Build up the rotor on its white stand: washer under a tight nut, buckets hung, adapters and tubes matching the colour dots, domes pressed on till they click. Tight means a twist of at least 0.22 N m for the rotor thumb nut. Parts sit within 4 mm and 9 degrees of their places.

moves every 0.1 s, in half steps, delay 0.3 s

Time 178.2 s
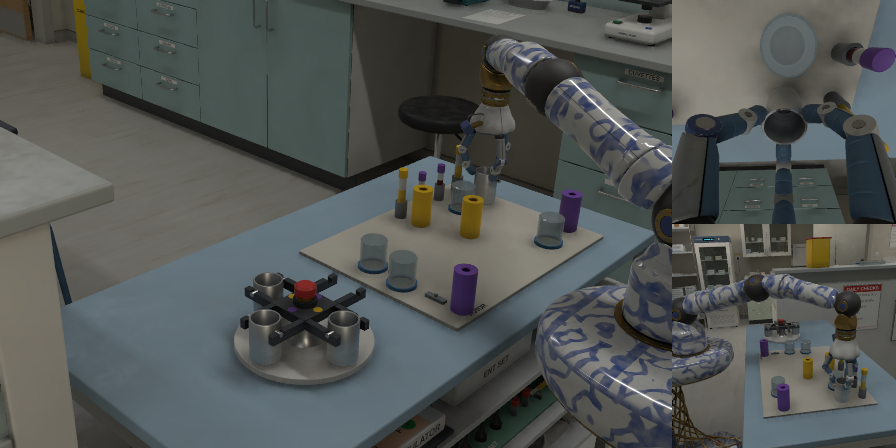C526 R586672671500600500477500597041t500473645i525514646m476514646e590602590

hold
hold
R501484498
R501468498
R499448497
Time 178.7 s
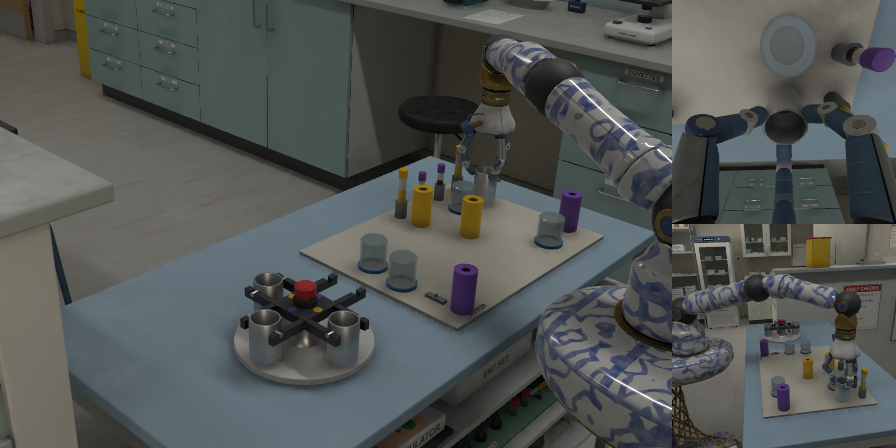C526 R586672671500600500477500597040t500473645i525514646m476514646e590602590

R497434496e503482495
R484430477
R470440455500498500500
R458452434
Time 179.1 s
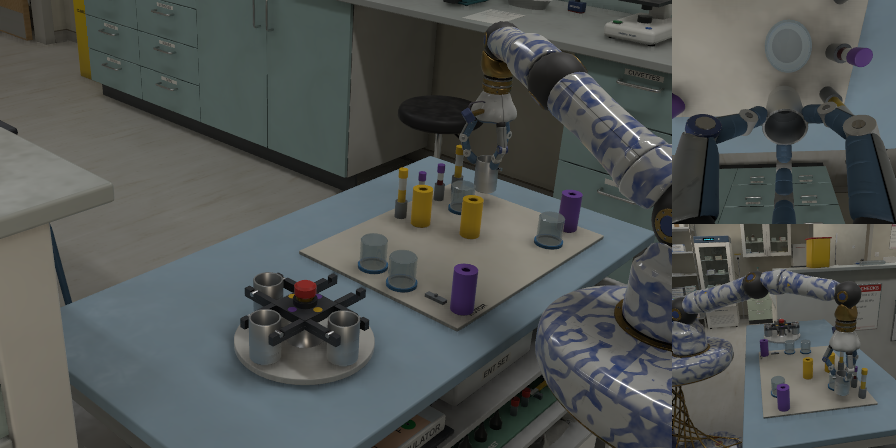C526 R586662671500600500477500597040t500473645i525515646m476514646e591599589

R449464421
R444474412
R443482411e451450417
R443488411e457460418
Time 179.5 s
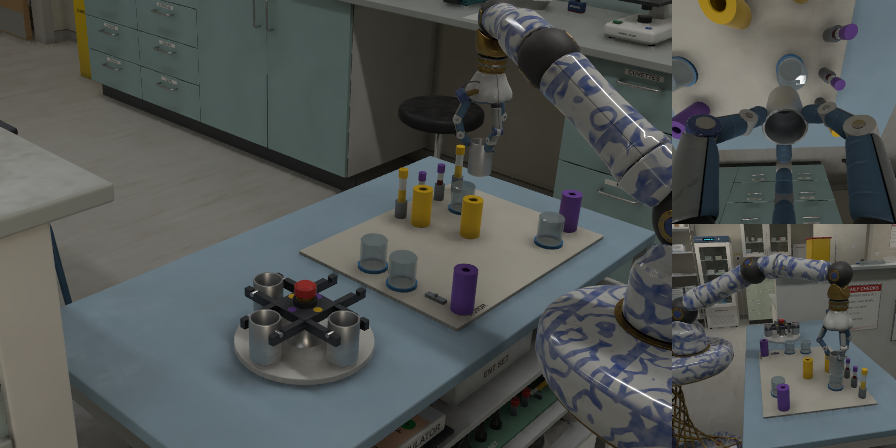C526 R577651658499600501476499597040t500473645i525514646m476514646e581584576

R441490410
R443492409
R443496409
R443498411
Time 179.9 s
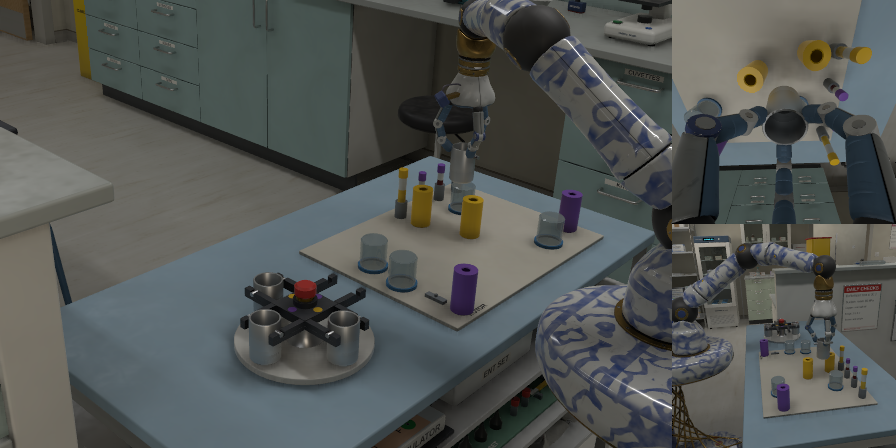C526 R564648638499600501476499597040t500473645i525514646m476514646e572573557

R443498411e483480428
R443500411
R441502410
R443502411498498499500
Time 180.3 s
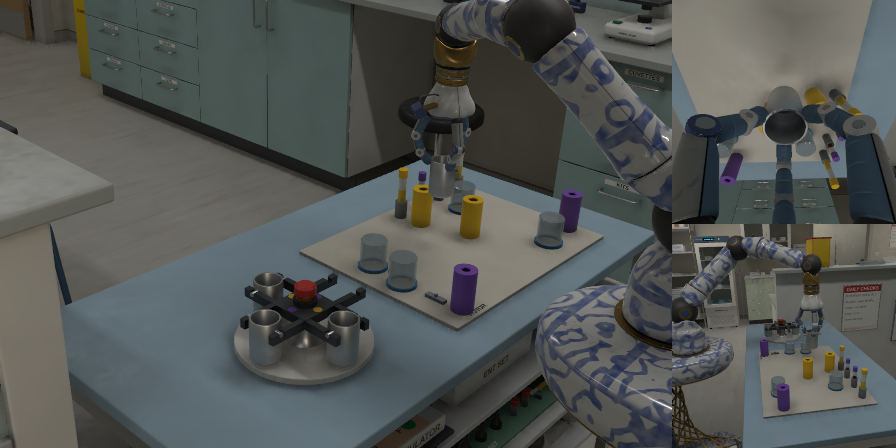C526 R551648619500600501476499597040t500473645i525514646m476514646e568567540

R443502411
R444504412e496496438
R444504412500500500500
R442504413
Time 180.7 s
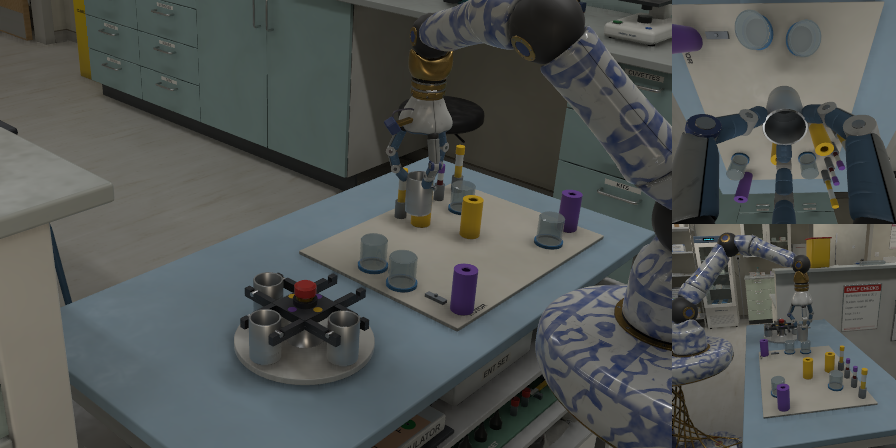C526 R538648599500600501475499597040t500473645i525514646m476514646e568563526

R444506414
R444506412e495506449
R443506411
R443508411
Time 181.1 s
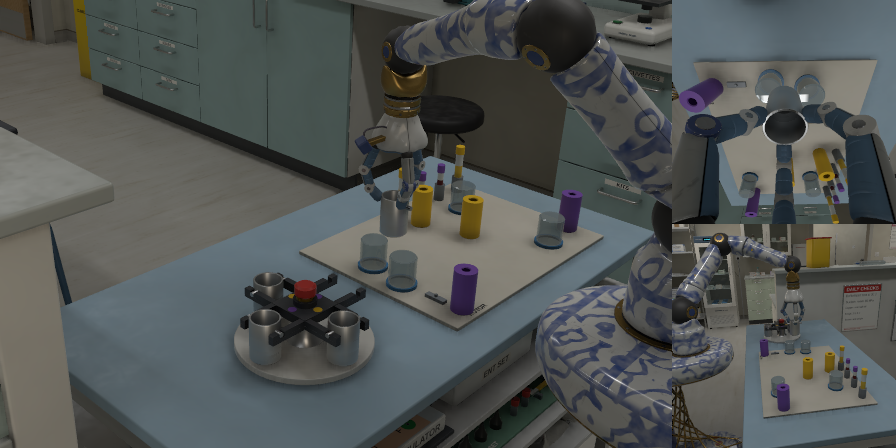C526 R525650580500600501475499597040t500473645i525514646m476514646e567563513

R445508414498498499500i459478469m541478470
R452506424
R459506436e493516468
R472506456
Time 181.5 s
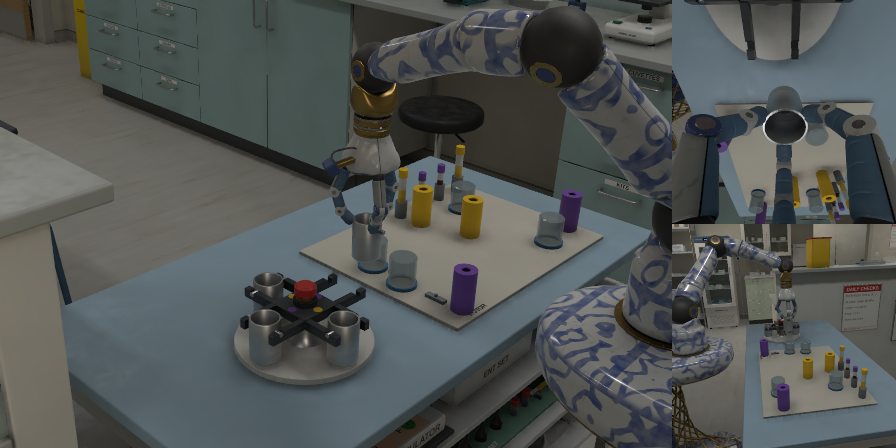C526 R513652561501600501474499597040t500473645i525515646m476514646e566565503

R483504474
R493500488
hold
hold
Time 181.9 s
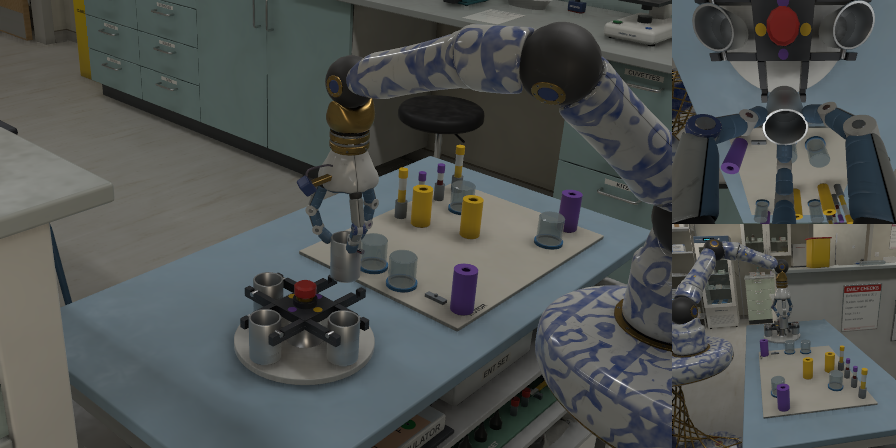C526 R506653551501600501474500597040t500473645i525515646m476515646e565568498

hold
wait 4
R502506501502500501500
R502516501504502502500t500530484i458478468
R500528500
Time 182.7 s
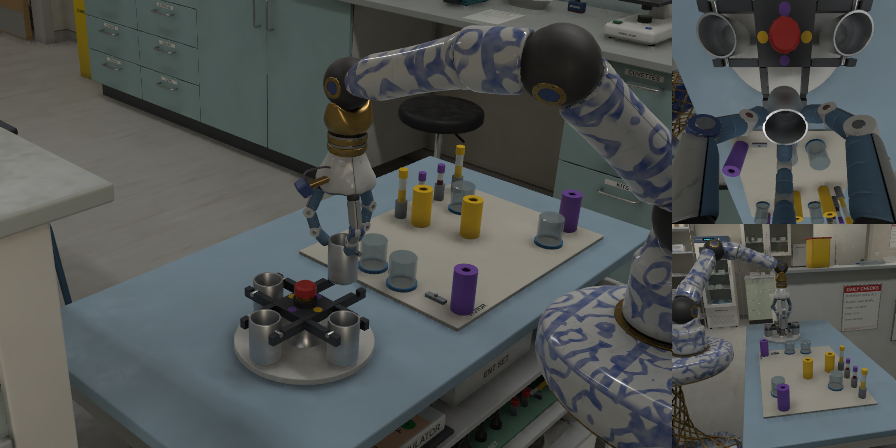C526 R506653550501600500474500597040t500473645i525515646m476515646e565568498

R500536500
R501538503
R502538501
R501540498
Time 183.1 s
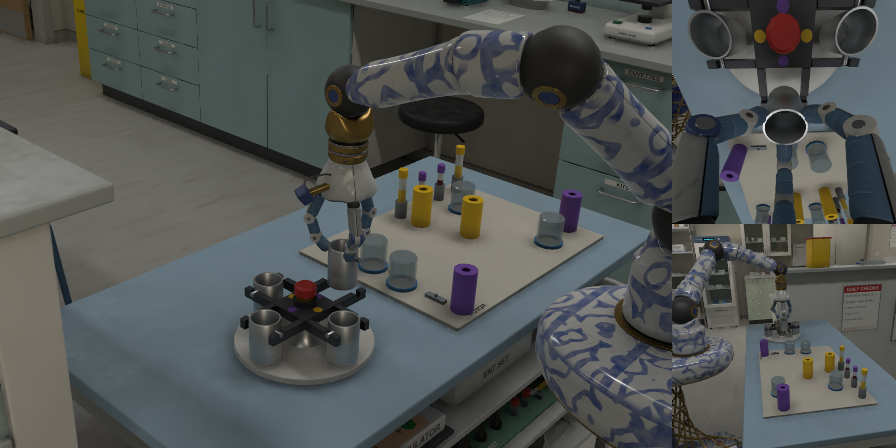C526 R506658550500600502475498597040t500473645i525515646m476514646e563569497

R500538500
R500528500
R502516501
hold
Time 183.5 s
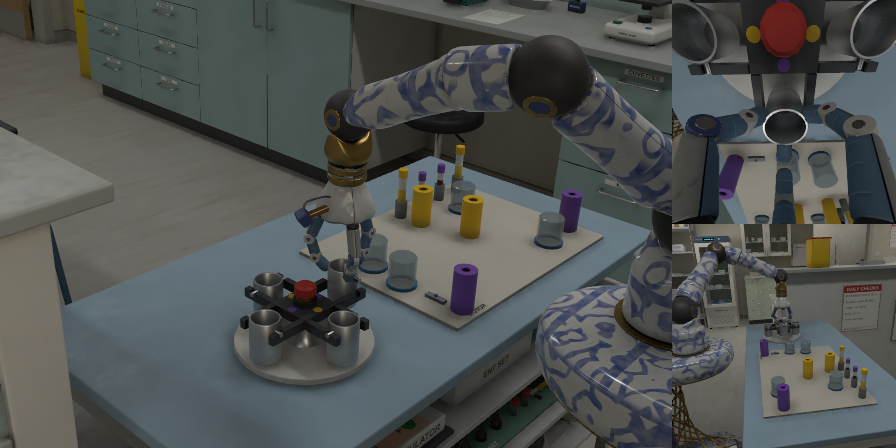C526 R506667550500600502475498597040t500473645i525515646m476514646e561572497

R502502501
hold
hold
Rt500516494i475487488m524487489
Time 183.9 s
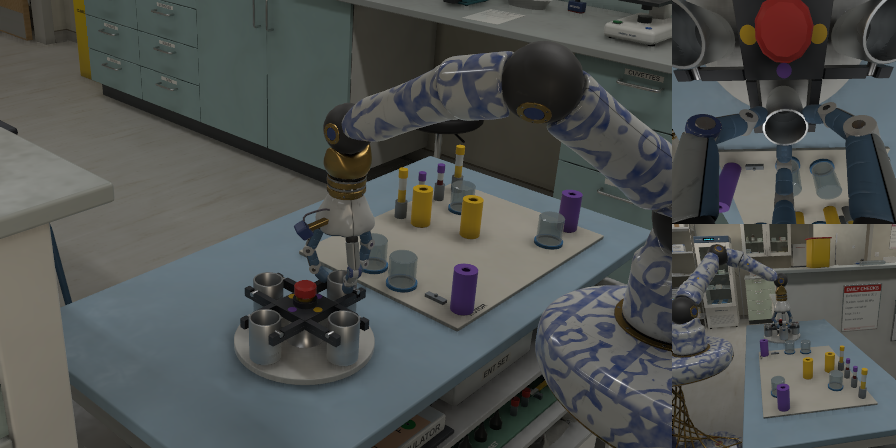C526 R506670550500600502475498597040t500473645i525515646m476514646e560573498

Rt500499500i499500500m501500500
Ri501500500m499500500
Rt500499500i501501500m499501500
Rt500499499i501501500m500501499
Rt500498500i502501500m499501499
Rt500494501i505503501m496503500
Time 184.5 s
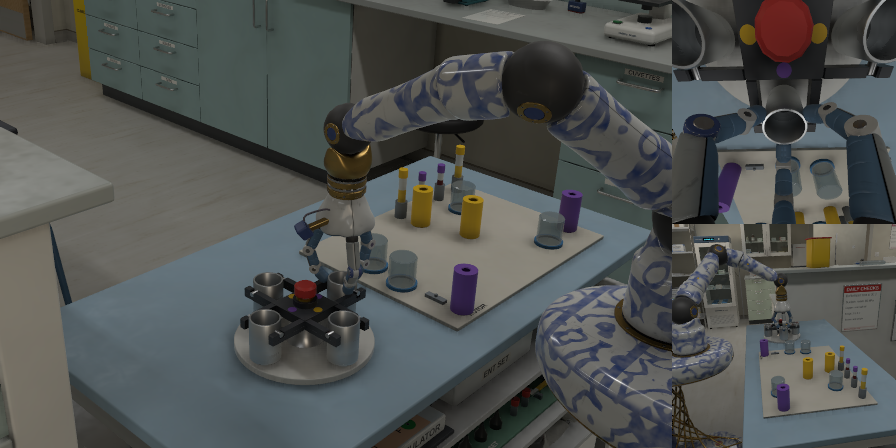C526 R506670550500600502475498597045t500471645i526516646m473515646e560573498

Rt500493502i506504501m495503501
Rt500491502i507504501m496502501
Rt500492502i506503501
Rt500492502
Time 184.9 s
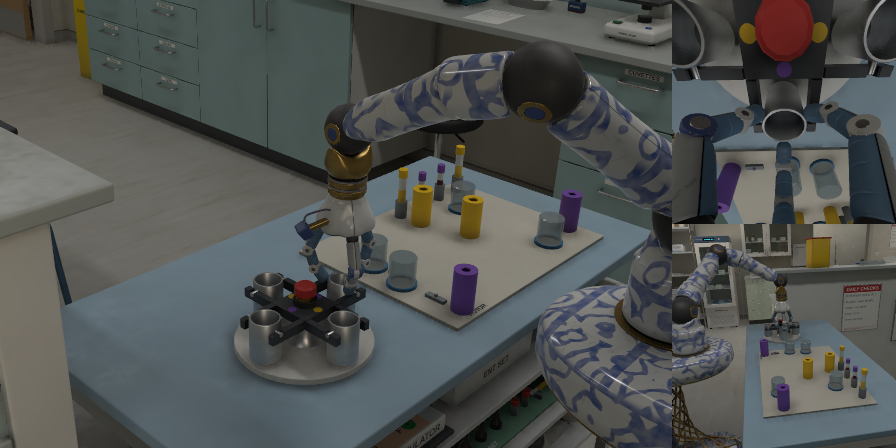C526 R506670550500600502475498597050t500468645i528517646m471517646e560573498

hold
Rt500494501
Rt500494501i499499500
Rt500498501i498499500
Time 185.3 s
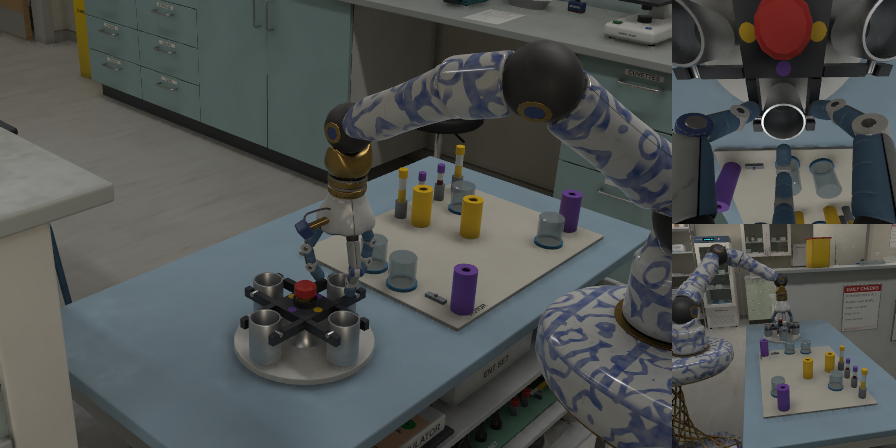C526 R506669550500600502475498597060t500463646i534520647m468518647e560573498

Rt500504500i495497499m505497499
Rt500511498i487492496m513493496
Rt500518495i480488493m520489492
Rt500499500i503502501m495503501
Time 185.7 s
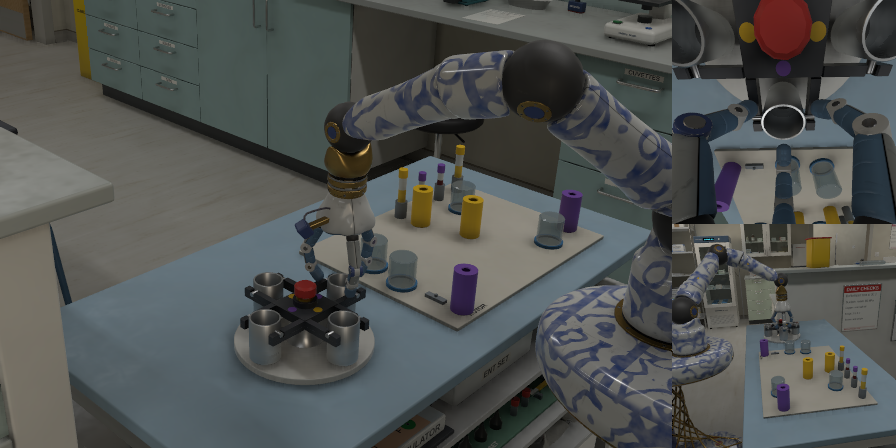C526 R506669550500600501475499597060t500462647i533519647m468518647e560573498

Rt500493502i507505503m490506503
Rt500492502i508506503m489507503
Rt500493502i505503501m495503501
Rt500493501m499500500
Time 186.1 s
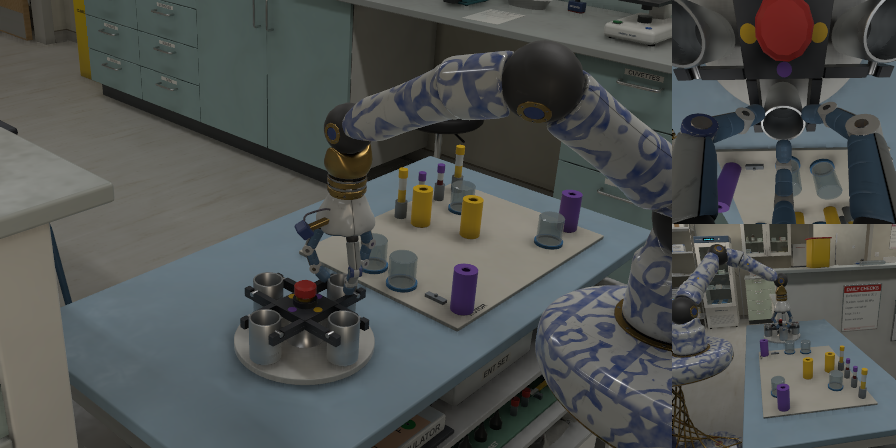C526 R506670550500600502475498597046t500468645i527515645m474515645e560573498

R500498500m501499500
R504488500
R521476503t500503500i496498499m504498499e517482492
R549470510t500518495i480488493m519489493e530468492
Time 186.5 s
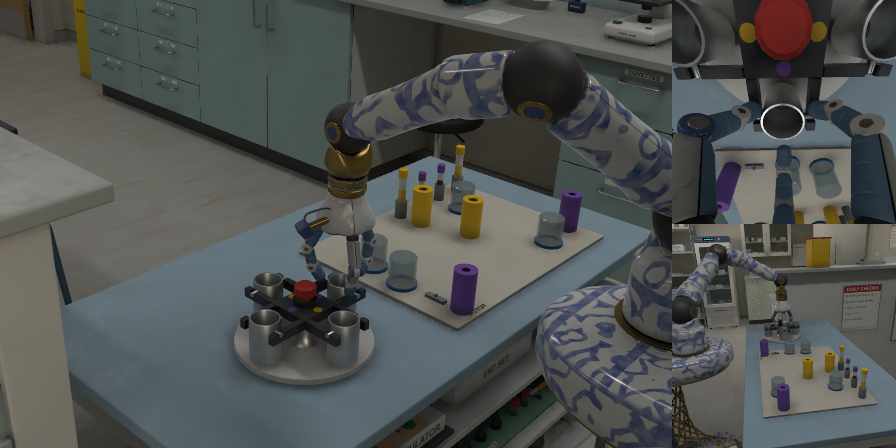C526 R506669550500600502475498597059t500463647i533519647m467519647e560573498

R571470514t500502500i498499500m502499500e543456498
R589478518498500499500t500499500m497502501e549452503
R597488519t500494502i508505503e550454506
R599496520e549458510
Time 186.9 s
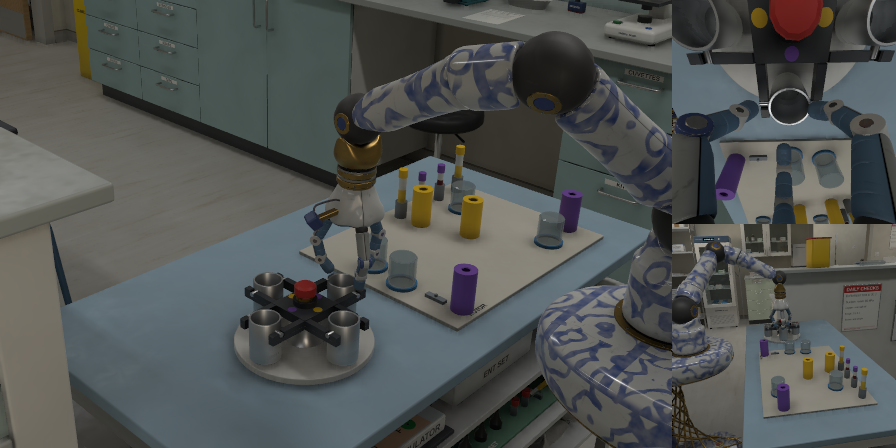C526 R513664551500600502475498597040t500470645i523513644m477513644e567566497

R599500520e549462514
R599502520e547464518
R593504520499500497500e542470518
R579506515e534476516
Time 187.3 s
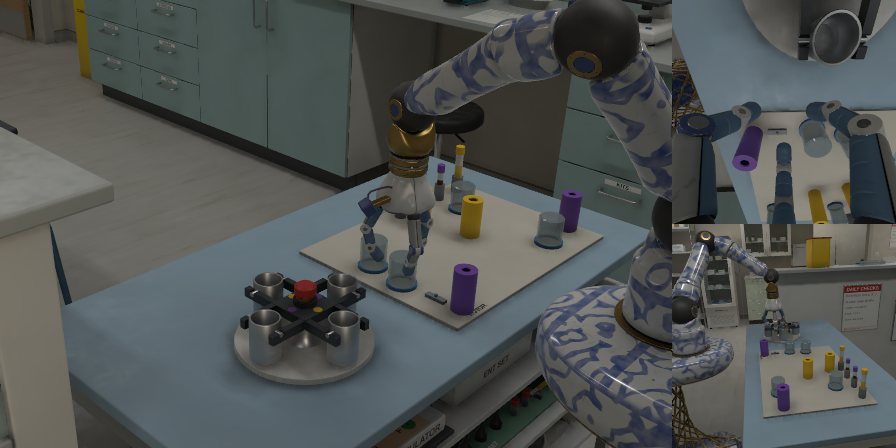C526 R534662555499600501475499597054t500465647i530517647m470517646e578556499

R558506512e524484514
R540502508e515490510
R522502504e507496503
R508500502e502500501
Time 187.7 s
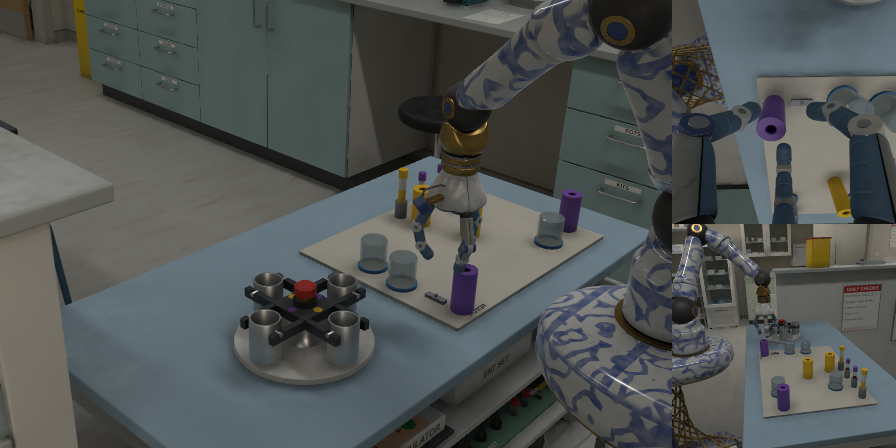C526 R553663559499600500475499597054t500465647i530517647m470517646e587550503

Re498502499
hold
hold
R500510500
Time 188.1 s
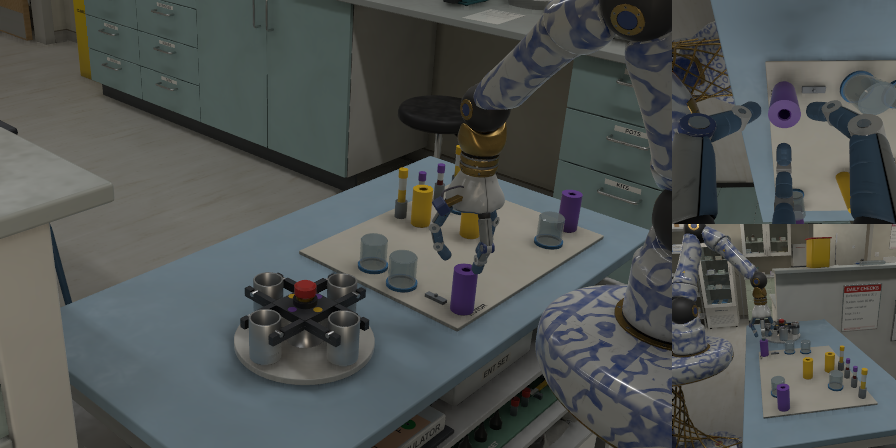C526 R557664559500600501475499597054t500465647i530517647m470517646e588549504

R500518500
R500522500
R500524500
R500520500
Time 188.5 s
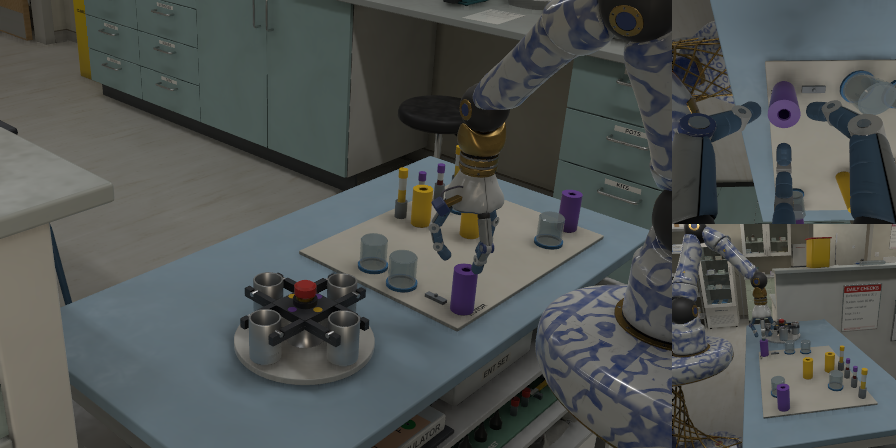C526 R557665559500600501475499597054t500465647i530517647m470517646e586550504

R500512500
R500506500
R500502500
hold
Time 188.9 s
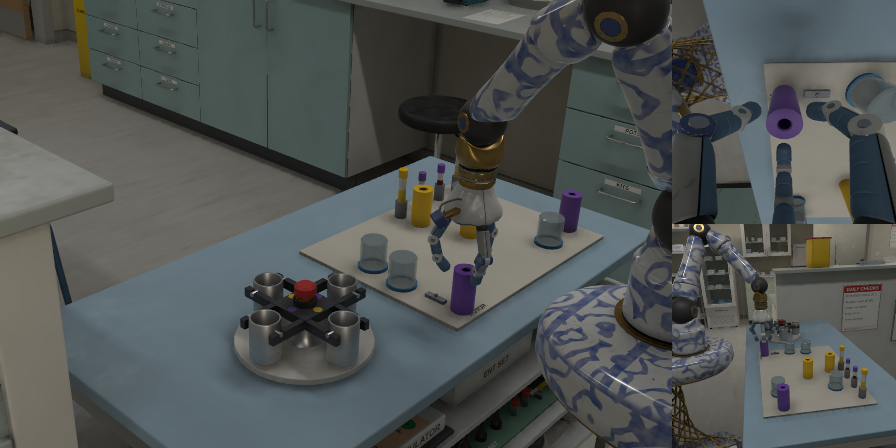C526 R557670559500600501475499597054t500465647i530517647m470517646e583552505

Rt500503500i497498500m502499500
Rt500508500i493495500m507496500
Rt500512500i490494500m510494500
Rt500505500i499499500m504498500
Rt500510497i487493495m512493496
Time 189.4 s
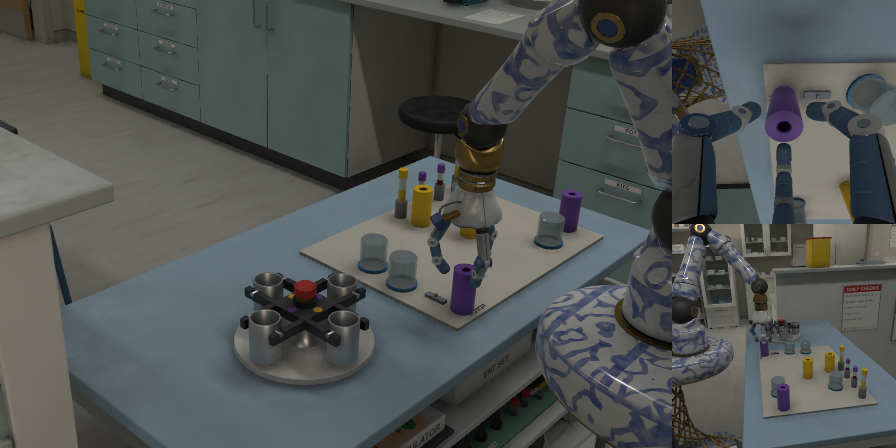C526 R557670560500600501475499597051t500466647i529517647m471517646e583552505

Rt500520490i474485484m524486486
Rt500525487i467481479m530483481
Ri470482480
Ri471482481
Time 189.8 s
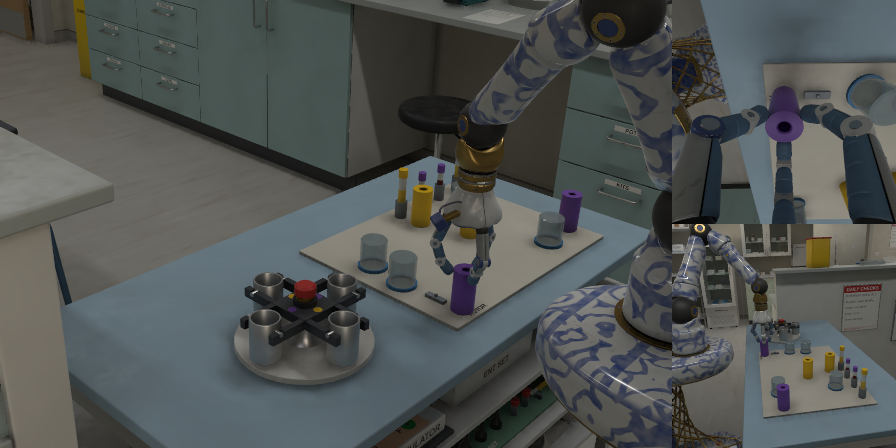C526 R557670559500600501475499597036t500475646i522513646m478513646e583552505

hold
Ri472481482
R500496500m530485482
R500486500
R498474499
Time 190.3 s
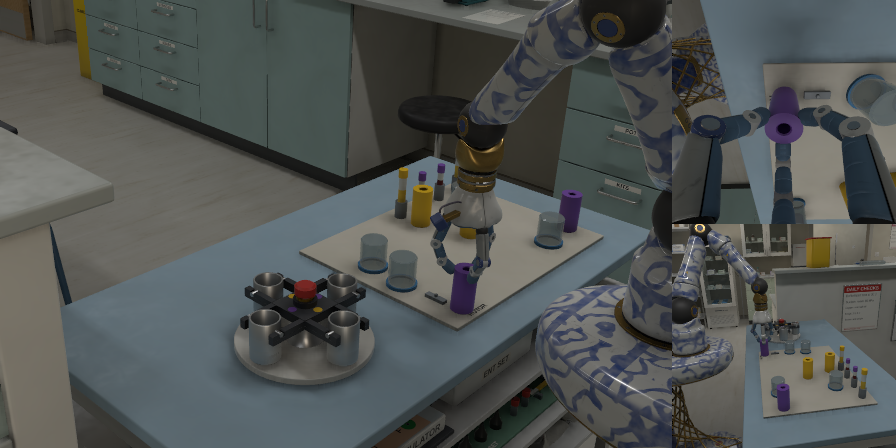C526 R557670559500600501475499597033t500476645i520513645m478512645e583552505

R484460492500504500500i471481481m531484481
R466450484498510499500t500525486i469479478m533483478e516498472
R444448473498518499500t500528484i466477474m536481474e500508462
R426452465500524500500t500531481i463476469m539480469e487516456
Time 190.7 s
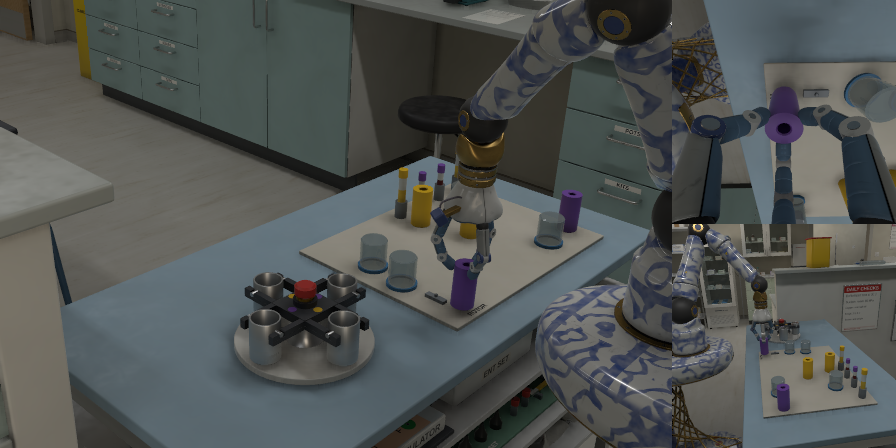C526 R556666559500600501475499597033t500476645i521513645m478512645e587550504

R416456458500526500500t500532481i462476469m539479469e478524458
R412460456498528499500e471528462
R411466458498528499500t500531481e464532468
R410470457499528502500e463534471
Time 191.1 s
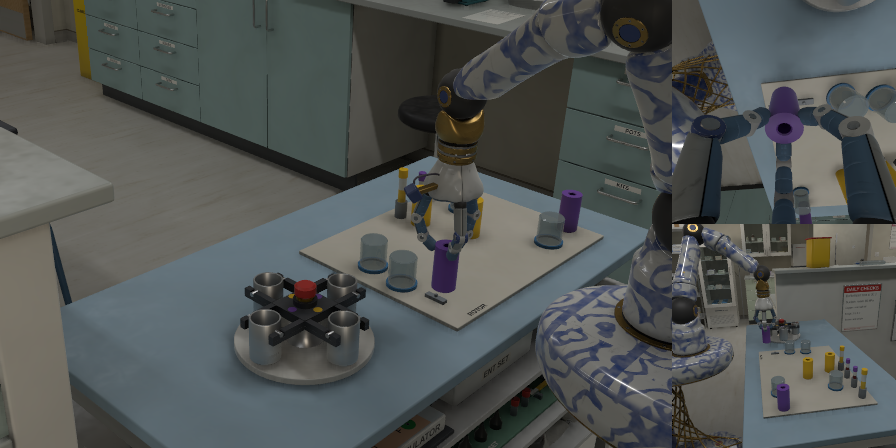C526 R543655553500600501489500599033t500477645i521513645m479512645e585553495

R410472455499528502500e460536477
R409474455499528502500e458540482
R408478456499528502500e454542489
R408480456497528501500e452544495
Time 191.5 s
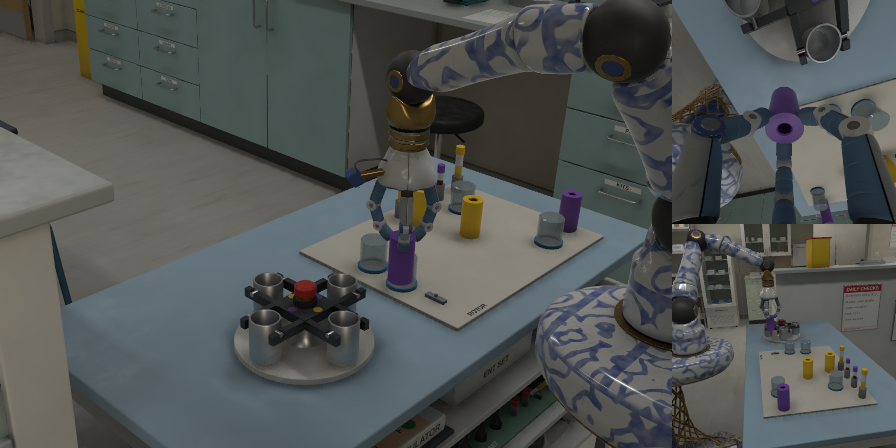C526 R523648544501600500511500599032t500477645i521513645m479512645e577561488

R408484456497528501500
R406490455499530502500
R406498455499530502500
R410504457499528502500
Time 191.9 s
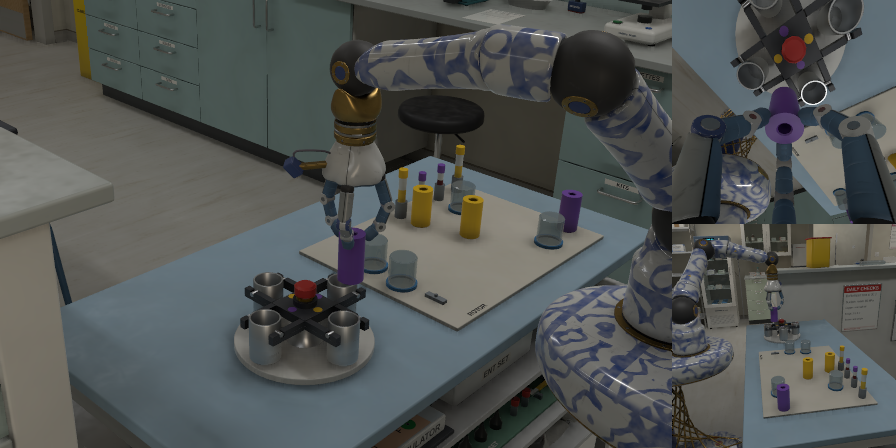C526 R503642534501600500532500595032t500477645i521513645m479512645e566571486

R422518463499524502500
R440530472497518501500
R465530486497512501500
R484524497
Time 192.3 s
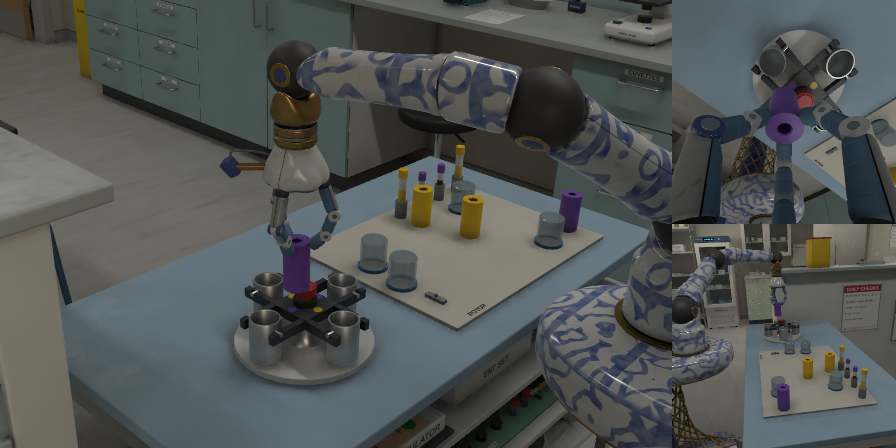C526 R483642525502600500552499586032t500477645i521513645m479512645e555583491

R496512500
hold
hold
R500498500501500503500
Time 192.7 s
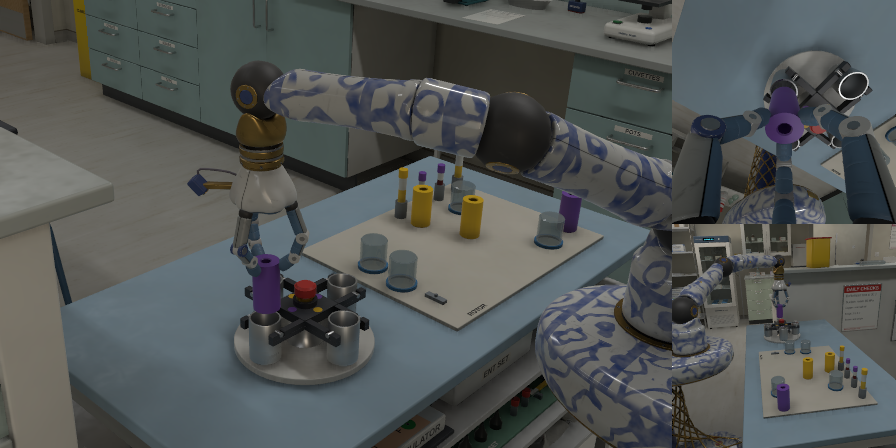C526 R476648522502600499558499582032t500477645i521513645m479512645e552588493

hold
hold
R500508500i462475468m539479469
R500518500501500498500e494516493
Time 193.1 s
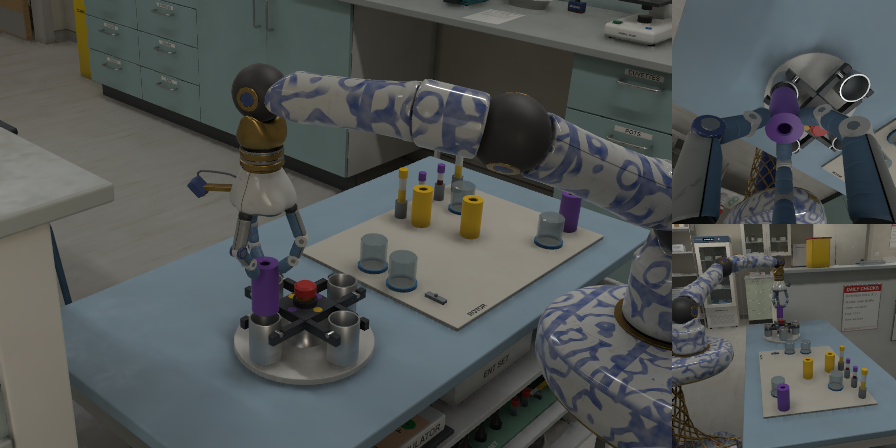C526 R476648522501600499558500582032t500477645i521513645m479512645e552587493

R499530497
R500542500
R502546501
R500548500502500501500
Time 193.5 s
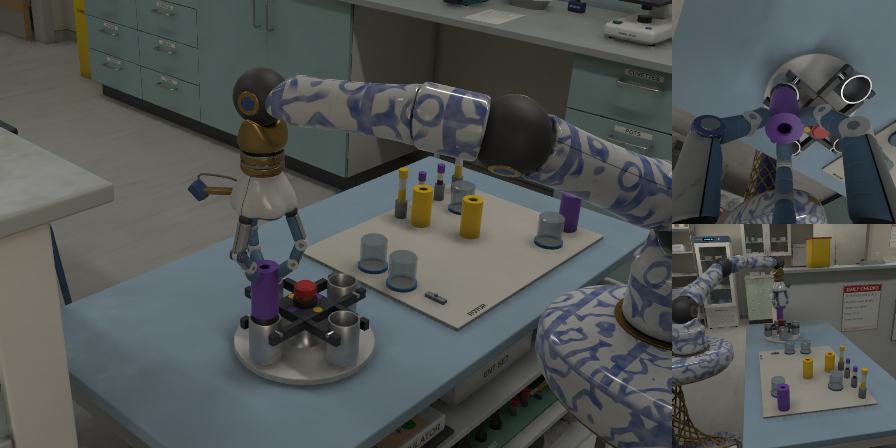C526 R476651521502600500558499582032t500477645i521512645m479513645e551590491

R500548500
R500544500
R500532500
R502518501
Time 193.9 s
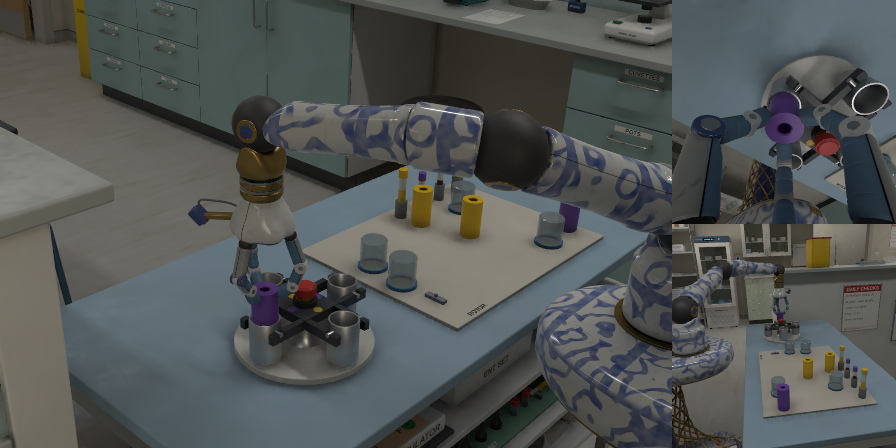C526 R476662521502600500558499582032t500477645i521512645m479513645e550593489

R502506501
R500502500
hold
hold
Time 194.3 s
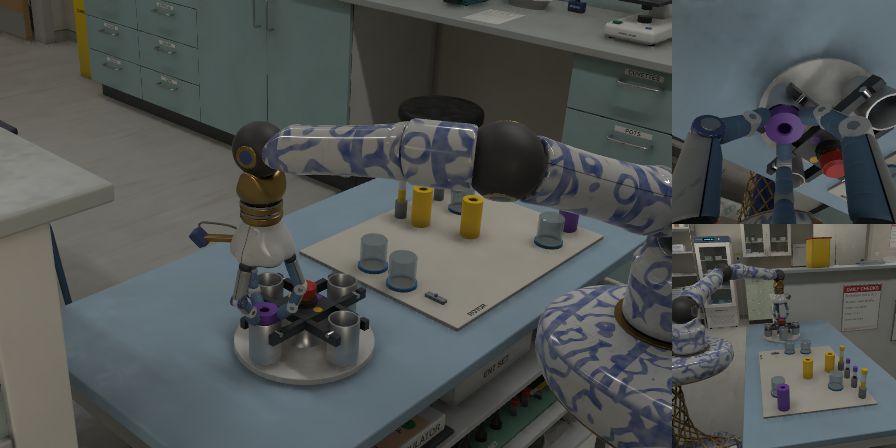C526 R476668521501600501558499582032t500477645i521512645m479513645e550595489

Rt500517492i478486488m523488488
Rt500499500i499500500m501500500
Ri501500500m499500500
Rt500499500i501500500m500501500
R500500500t500499500i501500500m499501500
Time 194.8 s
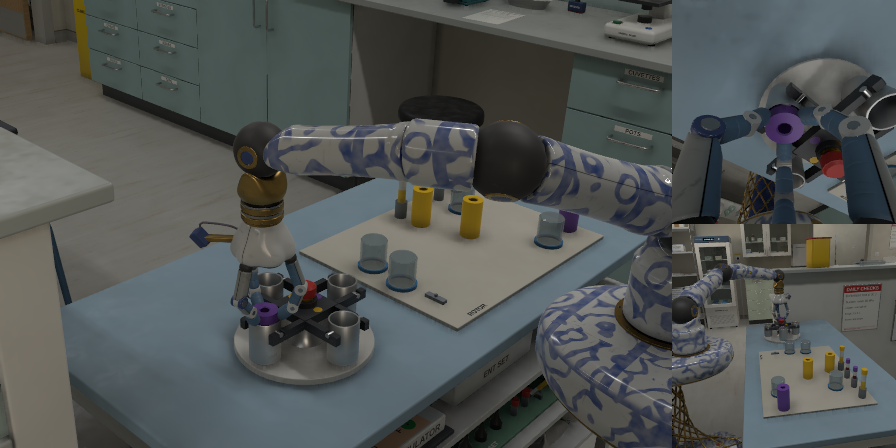C526 R476668521501600501558499582033t500476645i521513645m478512645e550595489

Rt500498500i502501500m499501500
Rt500494500i505503500m495503500
Rt500493501i506503501
Rt500495501m496502501
hold
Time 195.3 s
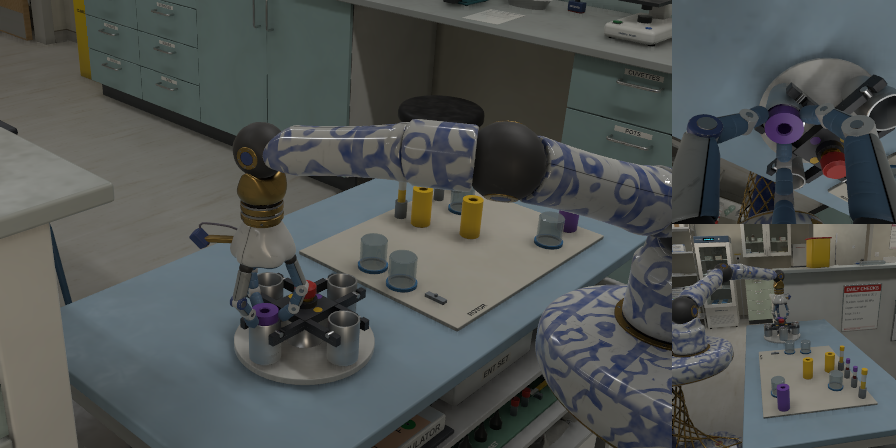C526 R476668521501600501558499582040t500473645i524514646m476514646e550595489

hold
hold
R501486503
R506472510t500498500i501501500m499501500
R518460528500502500500
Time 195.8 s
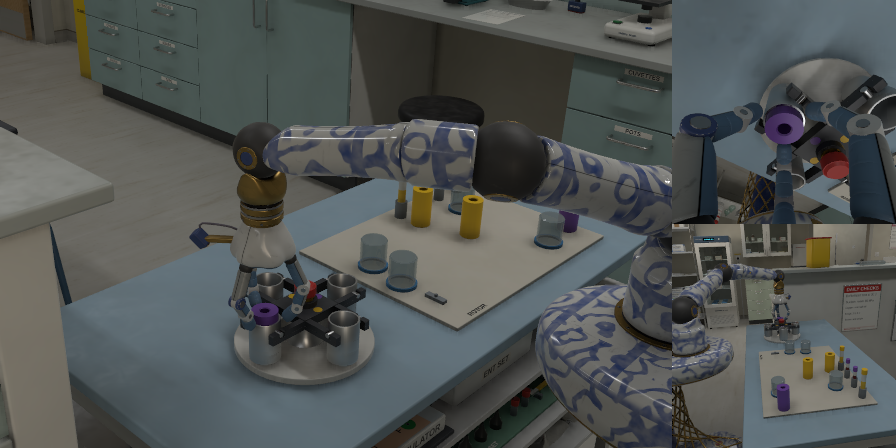C526 R476668521501600501558499582051t500467646i529517647m471517647e550595489

R530452549e511470510
R540454570500502500500m499500500e513466515
R547460582500504500500e513464519
R550470586e509468524
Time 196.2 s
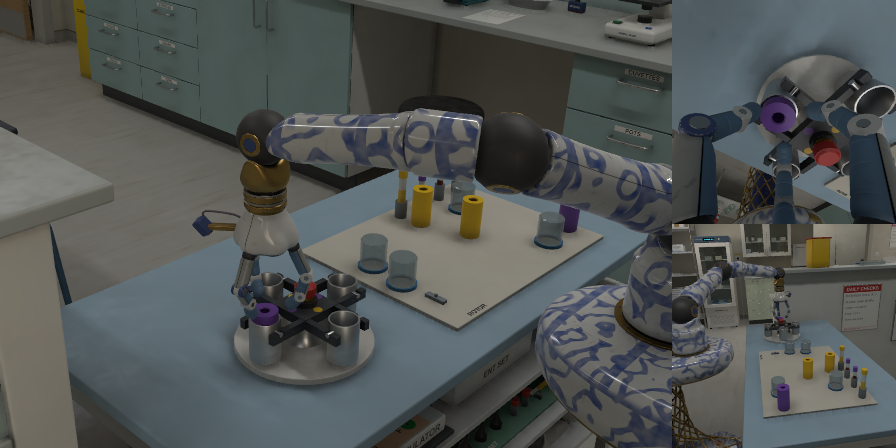C526 R479661526501600501559499581054t500465646i530517647m471517647e552590490

R551476588501504498500e507472528
R553482589501504498500e503478530
R553484589500504500500
R553488589500504500500
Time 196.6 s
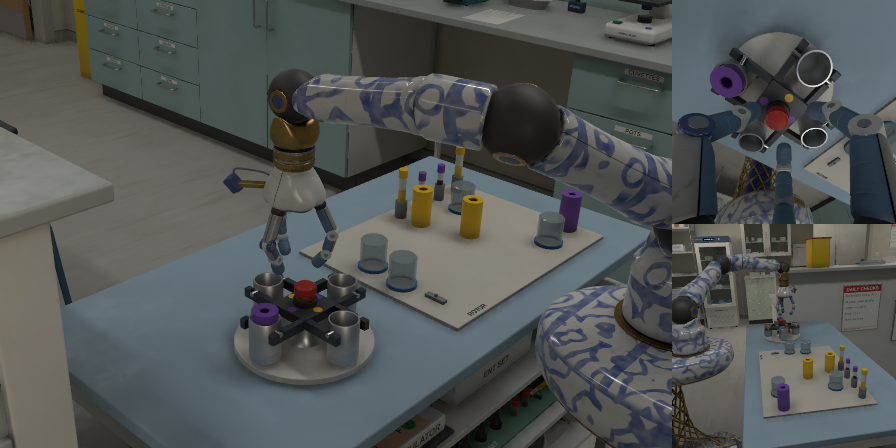C526 R489653543501600500560500580054t500465646i530518647m470517647e554582495

R552490591501504498500
R552494591501504498500e497492543
R552494591500504500500e496496545
R553496589500504500500
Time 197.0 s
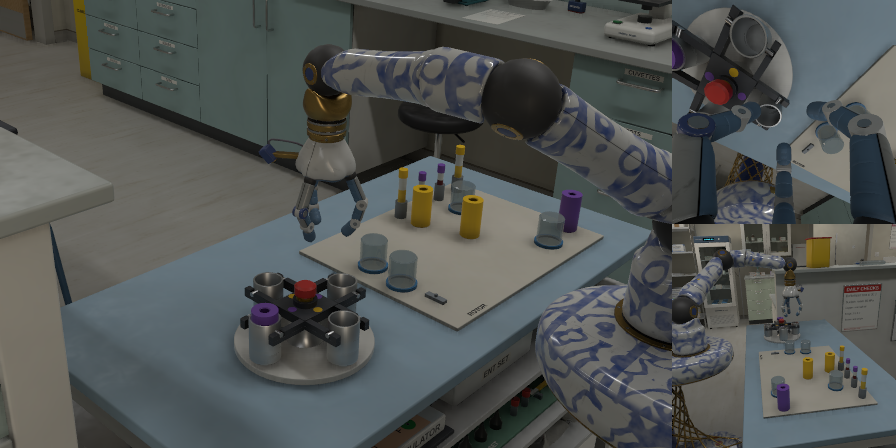C526 R501650563501600500563500578054t500465646i530518647m470517647e555578504

R553498589502504501500
R553502589502504501500
R554502592501504498500
R552504591501504498500e497512563
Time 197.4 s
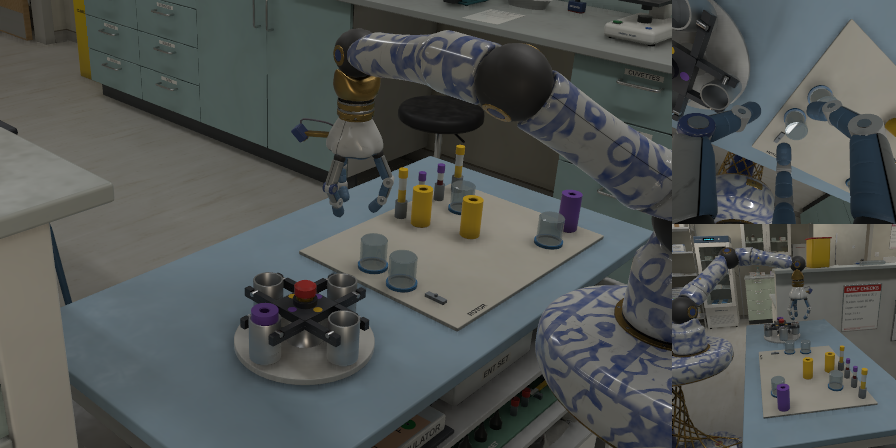C526 R513649583501600499565500576054t500465646i530518647m470517647e555576515

R553506589e500516562
R553508589502504501500e504514566
R553510589e507516570
R553514589502504501500e508520572
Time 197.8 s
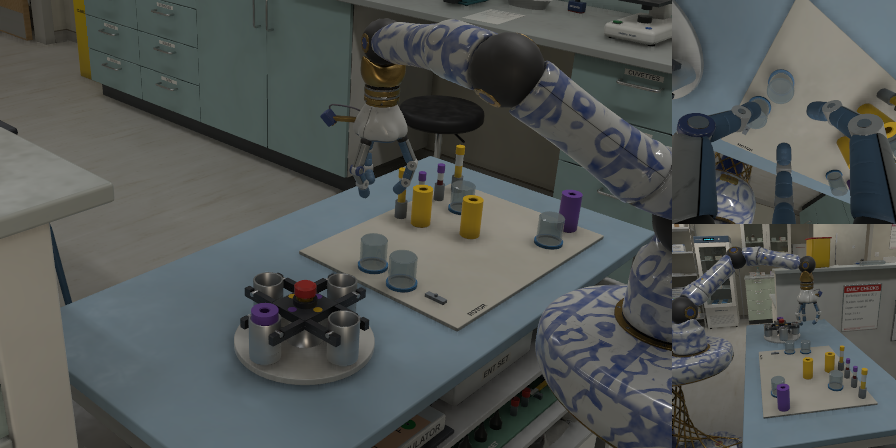C526 R525650602501600499567500574054t500465646i530518647m470517647e555578529

R551518588500504500500
R551522588500504500500
R550528586502504501500
R542534571
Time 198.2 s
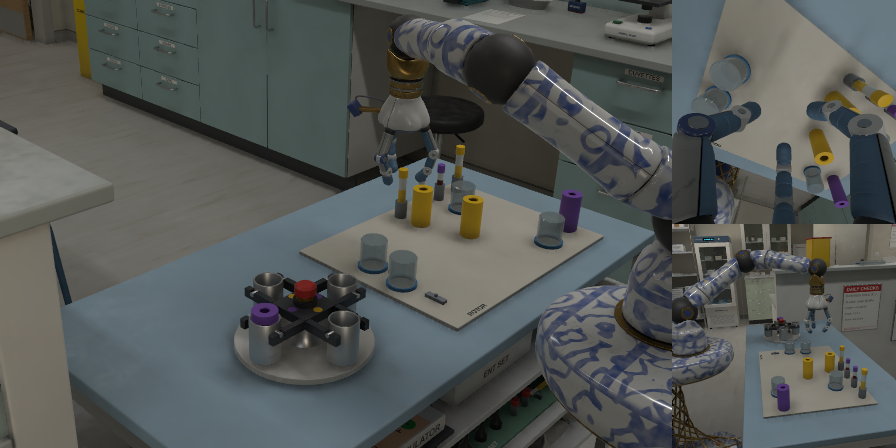C526 R537653622501600499569500572054t500465646i530518647m470517647e557583546

R532536553502502501500
R519530531
R507522512
R501512503
